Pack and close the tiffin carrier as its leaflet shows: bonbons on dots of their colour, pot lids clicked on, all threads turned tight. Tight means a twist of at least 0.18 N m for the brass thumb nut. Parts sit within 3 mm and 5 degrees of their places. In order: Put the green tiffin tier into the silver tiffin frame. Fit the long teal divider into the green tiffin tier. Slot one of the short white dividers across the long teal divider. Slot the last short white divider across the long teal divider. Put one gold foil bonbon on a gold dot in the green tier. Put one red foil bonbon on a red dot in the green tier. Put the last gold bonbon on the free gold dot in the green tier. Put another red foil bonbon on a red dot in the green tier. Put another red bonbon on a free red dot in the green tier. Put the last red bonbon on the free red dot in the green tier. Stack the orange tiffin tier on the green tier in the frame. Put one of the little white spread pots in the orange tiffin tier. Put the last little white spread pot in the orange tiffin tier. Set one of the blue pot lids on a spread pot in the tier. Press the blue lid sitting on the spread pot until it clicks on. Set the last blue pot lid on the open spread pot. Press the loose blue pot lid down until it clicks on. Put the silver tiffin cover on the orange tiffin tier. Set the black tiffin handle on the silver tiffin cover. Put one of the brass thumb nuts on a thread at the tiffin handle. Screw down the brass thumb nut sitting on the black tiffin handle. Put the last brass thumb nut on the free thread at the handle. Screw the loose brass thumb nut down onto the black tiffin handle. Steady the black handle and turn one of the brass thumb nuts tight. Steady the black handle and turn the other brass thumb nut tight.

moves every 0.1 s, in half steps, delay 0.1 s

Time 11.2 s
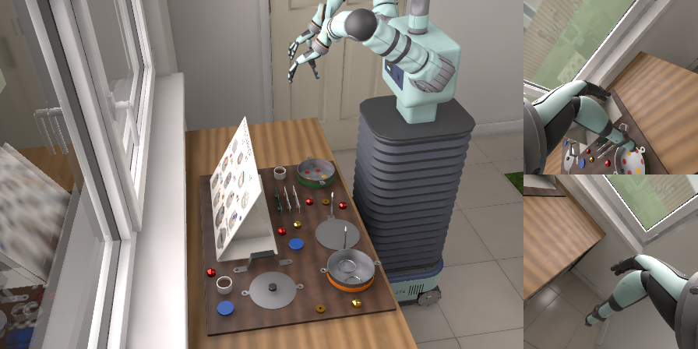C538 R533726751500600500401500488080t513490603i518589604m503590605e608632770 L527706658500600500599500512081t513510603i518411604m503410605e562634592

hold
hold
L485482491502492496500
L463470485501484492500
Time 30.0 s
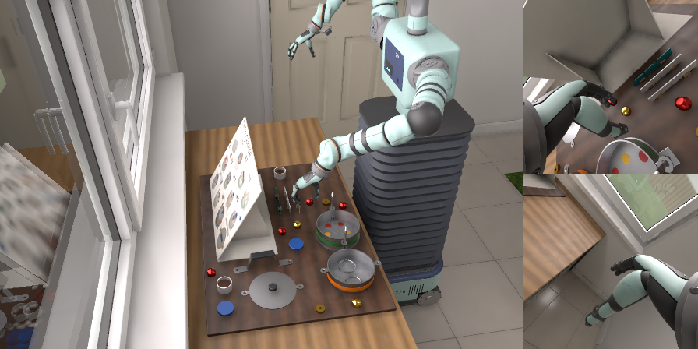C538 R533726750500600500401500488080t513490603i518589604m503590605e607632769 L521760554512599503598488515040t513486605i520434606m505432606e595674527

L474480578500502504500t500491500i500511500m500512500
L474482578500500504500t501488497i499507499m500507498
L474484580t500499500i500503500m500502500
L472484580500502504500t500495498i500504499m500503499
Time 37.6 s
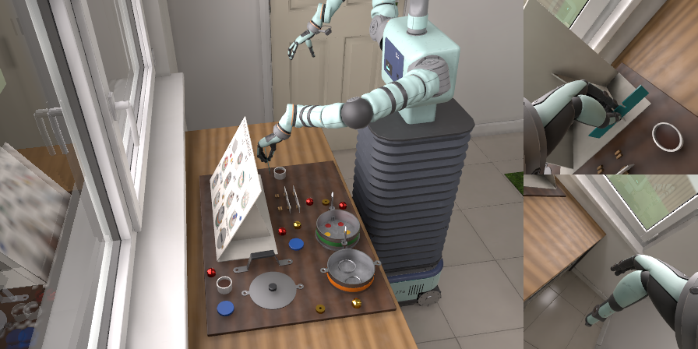C538 R533726751500600500401500488080t513490603i518589604m503590605e608632769 L491760606499600500599500511000t513466604i520455605m505455605e559686558

L534492393
L536490395e556476440
L541492397
L545492398
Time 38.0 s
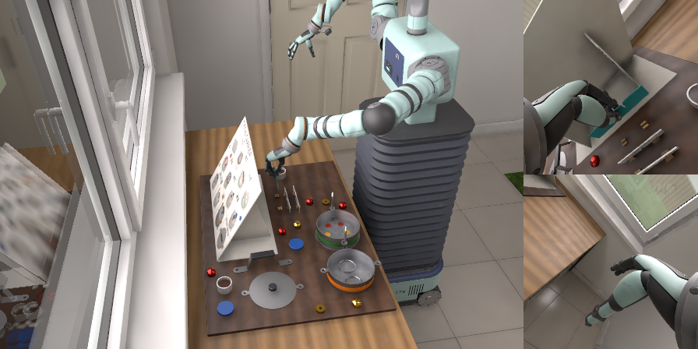C538 R533726750500600500401500488080t513490603i518589604m503590605e608632769 L498758583499600500599501511000t513466604i520455605m505455605e571682542

L549492400
L553494402
L557496406
L561498409
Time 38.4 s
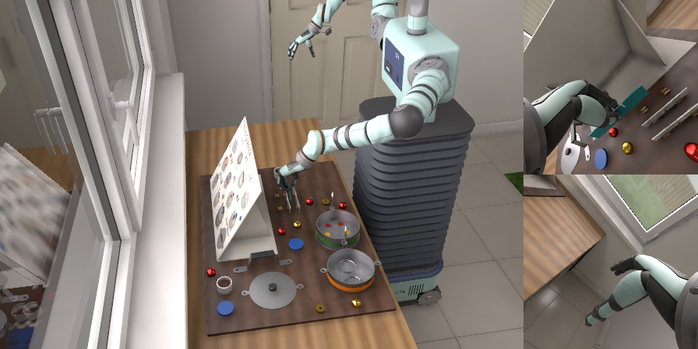C538 R533726750500600500401500488080t513490603i518589604m503590605e608632769 L509757561499600500599500511000t513466604i520455605m505455605e587678531

L568500413
L574504418
L583510430
L590514443
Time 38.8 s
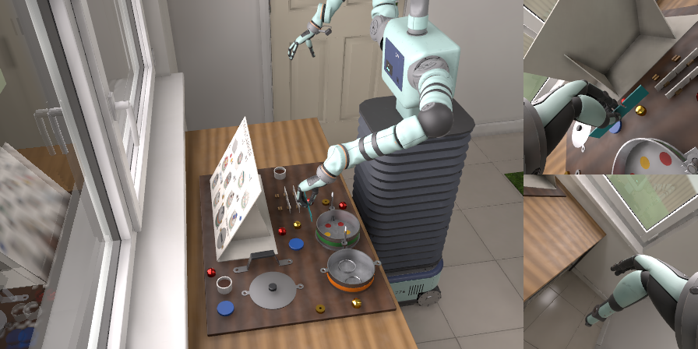C538 R533726750500600500401500488080t513490603i518589604m503590605e607632769 L526759540500600500599500511000t513466604i520455605m505455605e607673524

L594522465500502500500
L589530485
L562534499
L533532508
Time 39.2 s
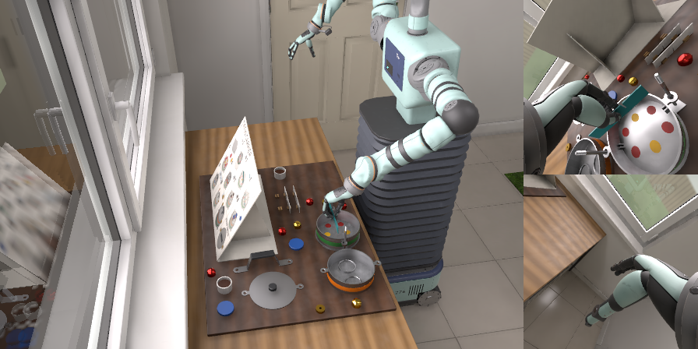C538 R533725750500600500401500488080t513490603i518589604m503590605e607632769 L543764535499600500599501510000t513466604i520455605m505455605e618671522

L513518507
L504504502
hold
hold
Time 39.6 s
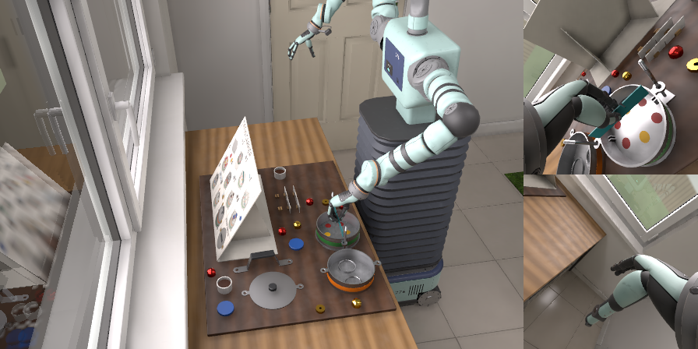C538 R533726750500600500401500488080t513490603i518589604m503590605e607632769 L545768536500600500599500510000t513466604i520455605m505455605e619673522

L504498502498498504500
L504498502497498508500
L504498502497498510500
L504498504497498512500
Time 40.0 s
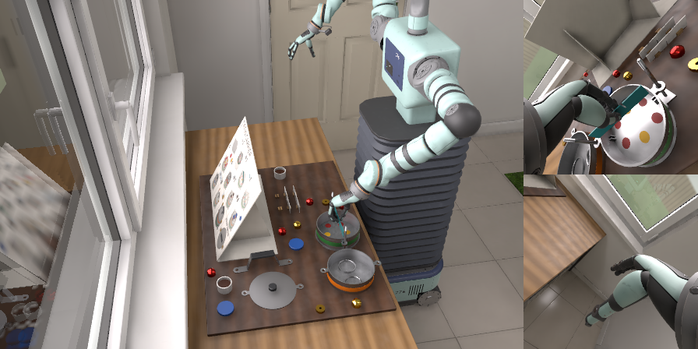C538 R533726750500600500401500488080t513490603i518589604m503590605e607632769 L546768536496600499599504511000t513466604i520455605m505455605e620673522

L502504504
L502512502
L502516500
L502516500
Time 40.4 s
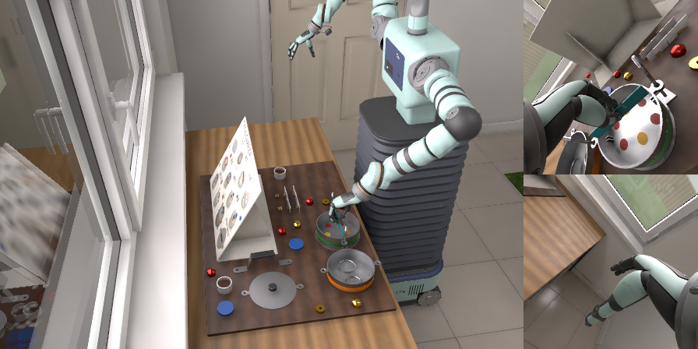C538 R533726750500600500401500488080t513490603i518589604m503590605e607632769 L546771536491600498599509512000t513466604i520455605m505455605e621675521

L500514502e492508499
Re500500500 L502512502e490508501
L502506500e492504501
hold
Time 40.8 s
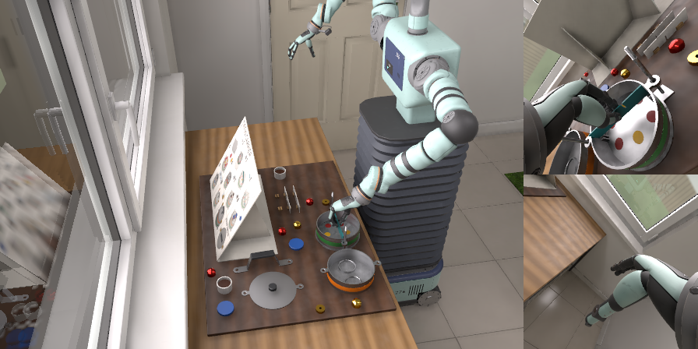C538 R533726750500600500401500488080t513490603i518589604m503590605e607632770 L546774536491600498599509512000t513466604i520455605m505455605e619678521

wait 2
L502498502
L502500502502500502500
L502502500
hold
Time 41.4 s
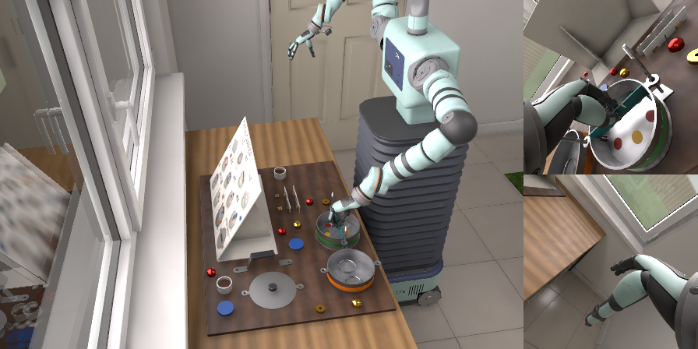C538 R533726750500600500401500488080t513490603i518589604m503590605e607632769 L546775536491600499599509512000t513466604i520455605m505455605e618678521

L502500500
hold
L502498502
L502498502
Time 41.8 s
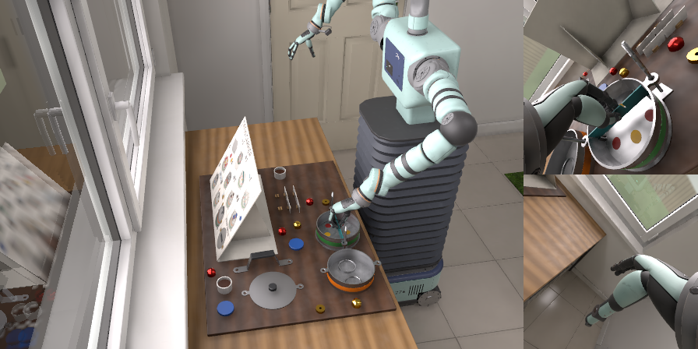C538 R533726750500600500401500488080t513490603i518589604m503590605e607632769 L546776536491600499599509512000t513466604i520455605m505455605e618679521

L502500500
L502502500
hold
hold
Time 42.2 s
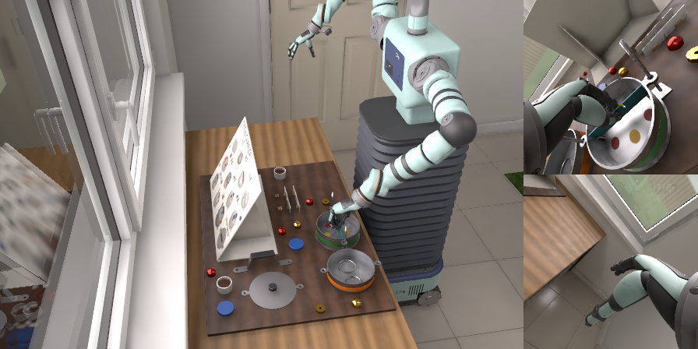C538 R533726750500600500401500488080t513490603i518589604m503590605e607632769 L546776536491600499599509512000t513466604i520455605m505455605e618680521

hold
L502502500
L502508500
L502512500
L502512500t500498499
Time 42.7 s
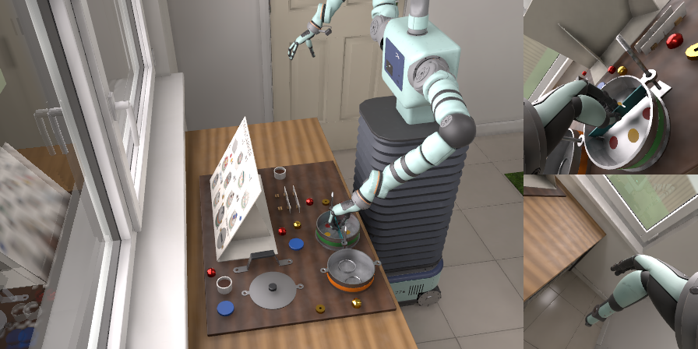C538 R533726750500600500401500488080t513490603i518589604m503590605e607632769 L546779536491600499599509512000t513466604i520455605m505454605e618681521

L502506502t500499500i500501500m500501500
Lt500501500i500499500m500499500
Lt500501500i500498500m500498500
L502496500t500502500i500497500m500498500
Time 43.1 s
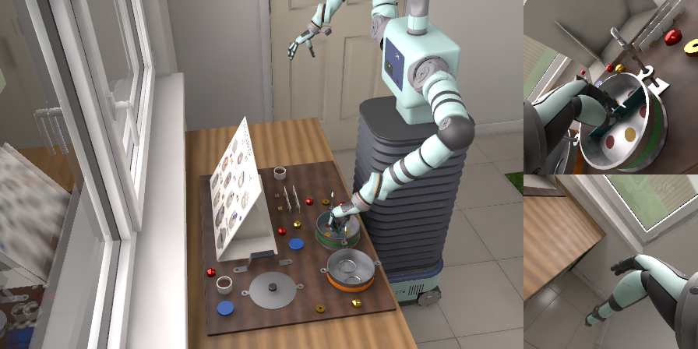C538 R533726750500600500401500488080t513490603i518589604m503590605e607632769 L546780536491600499599509512001t513467604i520454606m505454605e617682521

Lt500503500i500497500m500497500
Lt500504500i500495500m500496500
Lt500504500
hold
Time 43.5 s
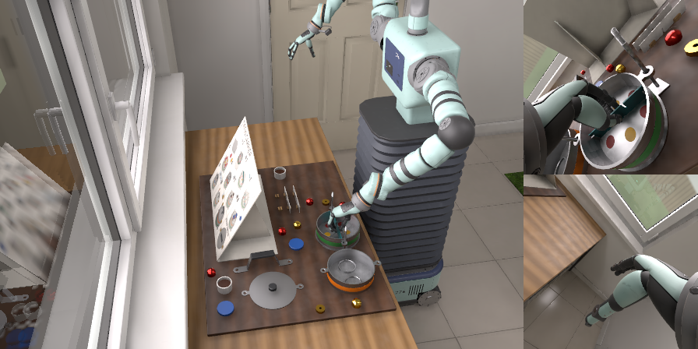C538 R533726750500600500401500488080t513490603i518589604m503590605e607632769 L546780536491600499599509512009t512471604i520449605m505450605e617682521

hold
Lm500499500
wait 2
L502484500
L502470502t500501500
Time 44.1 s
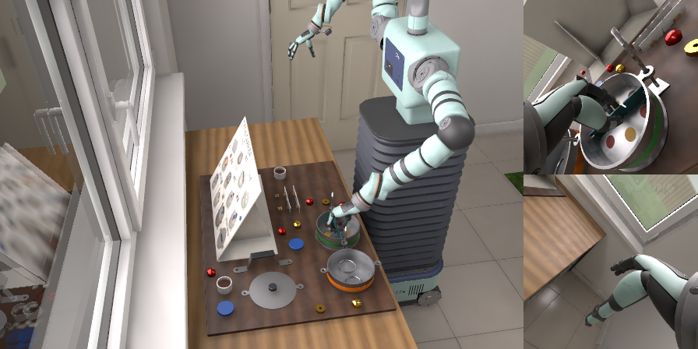C538 R533726750500600500401500488080t513490603i518589604m503590605e607632769 L546779536491600499599509512012t512472604i520448606m505448605e617682521

L500450504
L498430506
L492414521
L483408539500502498500
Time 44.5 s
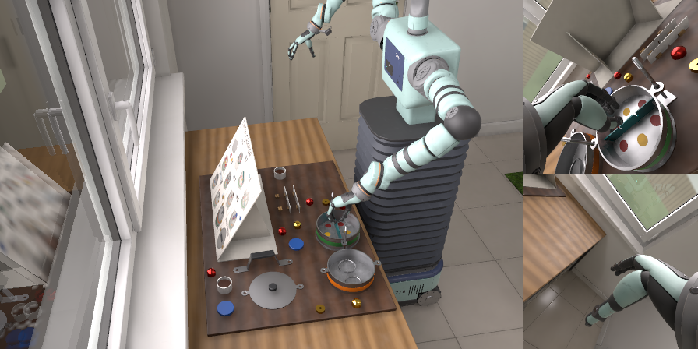C538 R533726750500600500401500488080t513490603i518589604m503590605e607632769 L545767537491600499599509512013t512473604i520448606m505448605e620675521

L473418562
L466436579502500496500
L460454589
L457466595
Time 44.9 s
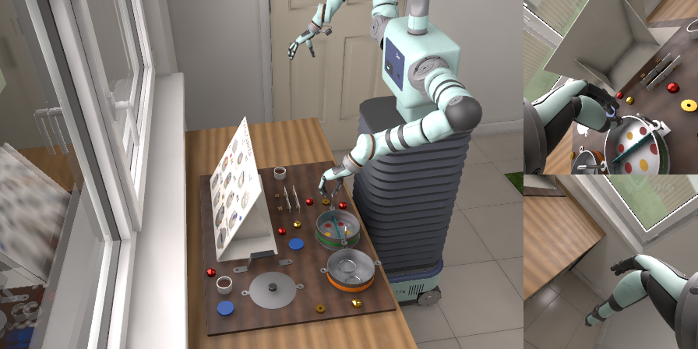C538 R533726750500600500401500488080t513490603i518589604m503590605e607632769 L539752552493600499599507512013t512473604i520448606m505448605e619669522

L455476598500500498500e420522508
L455484598502500498500
L455490600502500498500
L457494599
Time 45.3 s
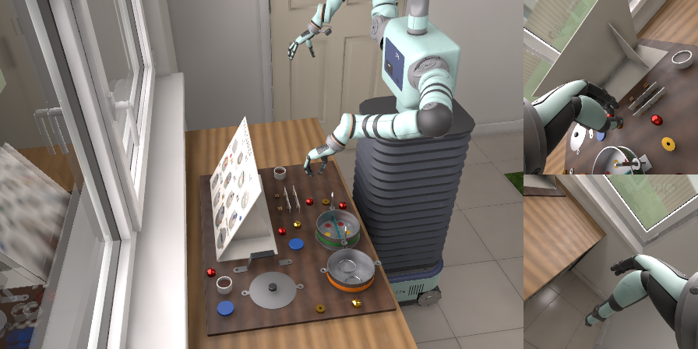C538 R533726750500600500401500488080t513490603i518589604m503590605e607632769 L529748573495600499599505512013t512473604i520448606m505448605e603674525

L457496599500500498500
L457500599e402526553
L455502600e404522563
L455502598502500498500e413522569
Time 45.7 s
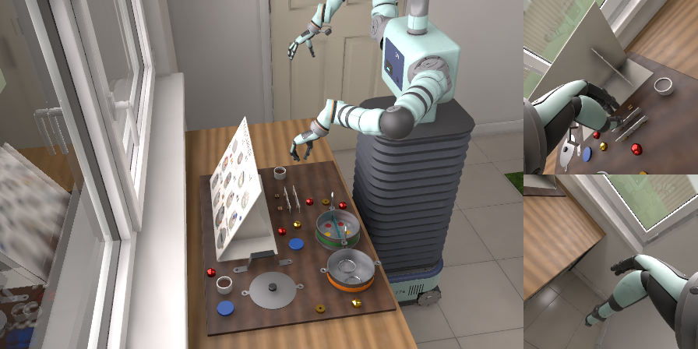C538 R533726750500600500401500488080t513490603i518589604m503590605e608632769 L519748595497600499599503512013t512473604i520448606m505448605e581681534

L457504597e419520576
L457504599e428518580
L457504597502500500500
L457504595502500498500
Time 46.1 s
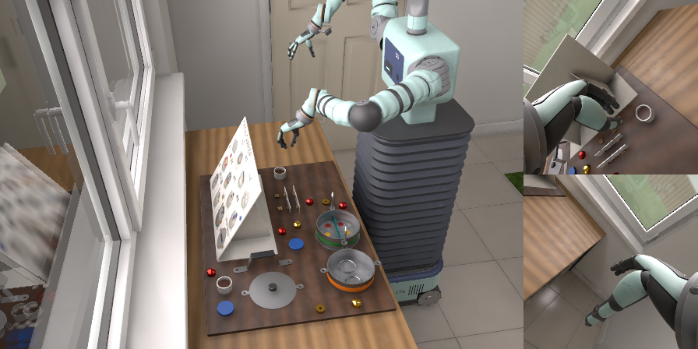C538 R533726750500600500401500488080t513490603i518589604m503590605e608632769 L509749617498600500599502512013t512473604i520448606m505448605e563685551

L458502589
L466502577
L479500538
L491502493500500500500
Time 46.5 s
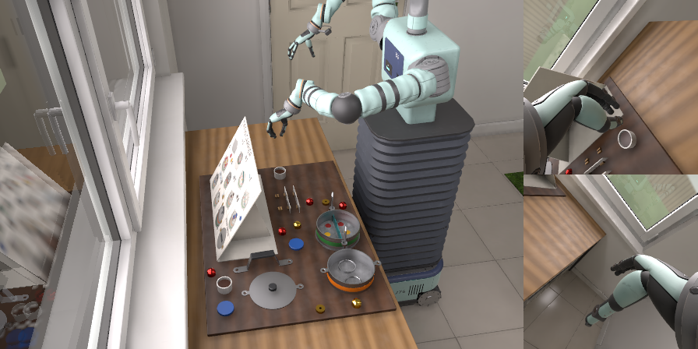C538 R533726751500600500401500488080t513490603i518589604m503590605e608632769 L500751636500600500599500512013t512473604i520448606m505448605e553689571

L504508446
L513516411
L516524397
L516530397e547506426
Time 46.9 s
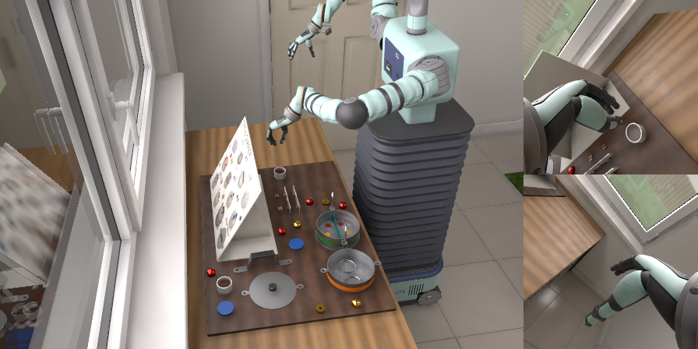C538 R533726750500600500401500488080t513490603i518589604m503590605e608632769 L501754623500600500599500512013t512473604i520448606m505448605e556690563

L517534399e549504432
L515538401e552508438
L515542401500500500500e550510446
L517546400e551510452
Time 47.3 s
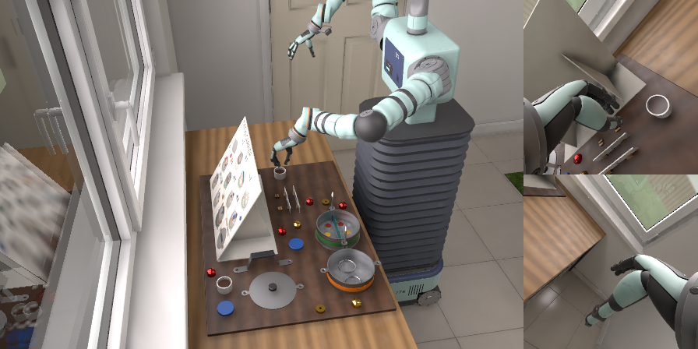C538 R533726750500600500401500488080t513490603i518589604m503590605e608632769 L504762601500600500599500512013t512473604i520448606m505448605e567691547

L517548400e549510458
L513546407
L512538425
L510528445
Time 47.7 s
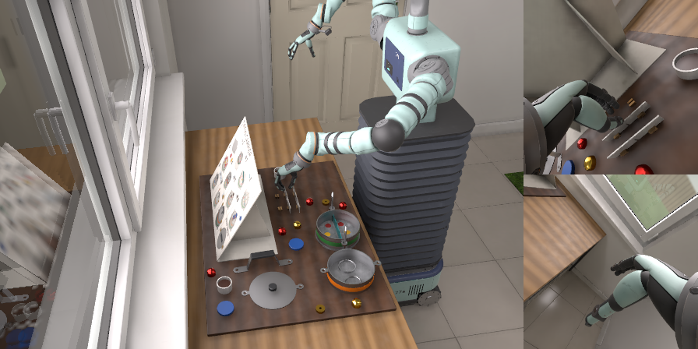C538 R533726750500600500401500488080t513490603i518589604m503590605e608632769 L507774578500600500599500512013t512473604i520448606m505448605e579694537

L506514471
hold
hold
hold
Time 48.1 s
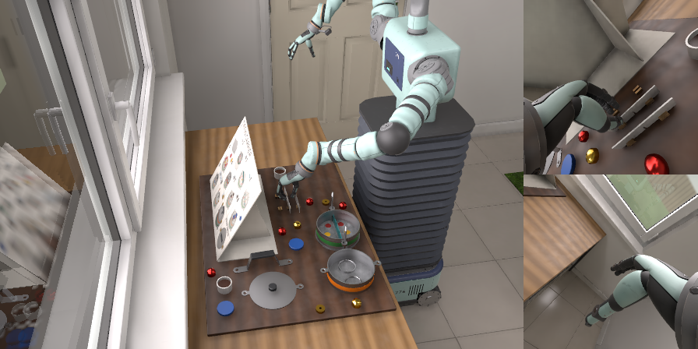C538 R533726750500600500401500488080t513490603i518589604m503590605e608632769 L508776575500600500599500512013t512473604i520448606m505448605e581695536

L500508500
L500520500
L502524500
L502522500
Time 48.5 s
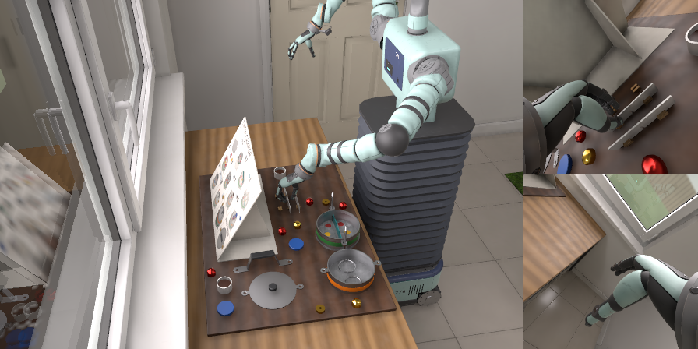C538 R533726750500600500401500488080t513490603i518589604m503590605e608632769 L507779575500600500599500512013t512473604i520448606m505448605e580696536

L502512500
hold
hold
Lt500498500i500504500m500503500
Lt500496500i500506500m500505500
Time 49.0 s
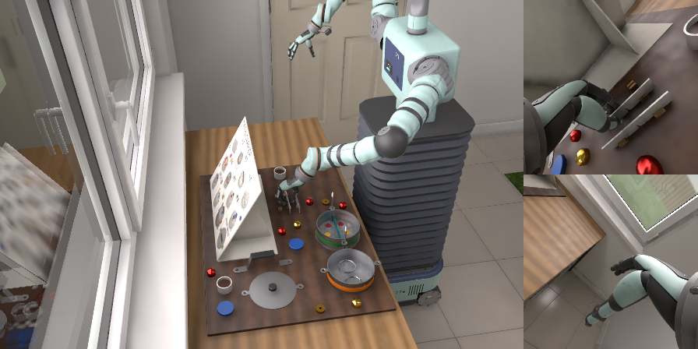C538 R533726750500600500401500488080t513490603i518589604m503590605e608632769 L508782575500600500599500512013t512473604i520448606m505448605e580699537

hold
Lt500496500i499506500m500505500
Lt500496500i499506500m500505500
Lt500496500m500505500
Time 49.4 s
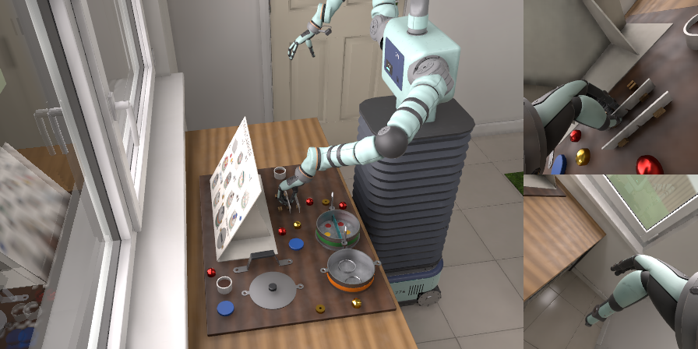C538 R533726750500600500401500488080t513490603i518589604m503590605e608632769 L507782575500600500599500512002t512469604i520455606m505454605e580699537

L502494500t500496500i500503499
L502478500t501497499i500503499m500501499
L502462502t501496498
L501456510
